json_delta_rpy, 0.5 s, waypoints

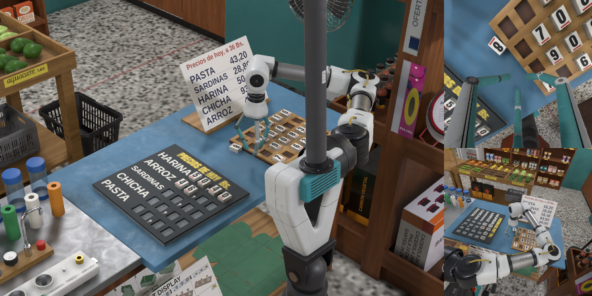R 497 -265 58, 0 1 -100, -91 -41 0, 37, tips 0 -25 199, 22 13 199, -22 12 199. Base. Camera -830 1106 1383, 60 -56 -57, -67 -74 1

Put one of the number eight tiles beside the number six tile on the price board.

{"arm": {"position": {"x": -4.4, "y": -191.0, "z": -4.0}, "rotation": {"roll": -0.1, "pitch": -0.1, "yaw": 35.7}, "thumb": {"thumb_x": 0.0, "thumb_y": 0.4, "thumb_z": -0.3}, "index": {"index_x": -0.4, "index_y": 0.0, "index_z": 0.0}, "middle": {"middle_x": 0.5, "middle_y": 0.1, "middle_z": 0.1}}, "base": {"forward": 0.0, "left": -0.1, "turn_left": 0.0}}
